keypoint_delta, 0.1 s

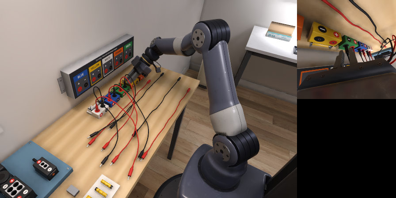R -63 562 779, -62 72 -29, 44 2 -90, 17. Base. Camera 625, 4 66 75, 100 -7 0

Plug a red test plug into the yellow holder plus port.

R500478500510515520525518498 B500500500
